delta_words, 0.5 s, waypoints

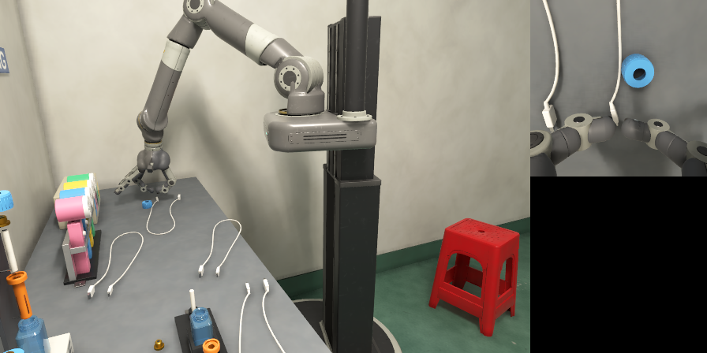R -426 422 1294, -13 98 16, -99 -12 -10, 5, tips 0 -15 158, 30 125 157, 0 13 160, -30 125 157. Base. Camera 462, -1 28 96, 100 4 0

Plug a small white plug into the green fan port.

R down 20 away 7 ccw 7 open 1t500500500i500500500m500500501r500500500 B500500500
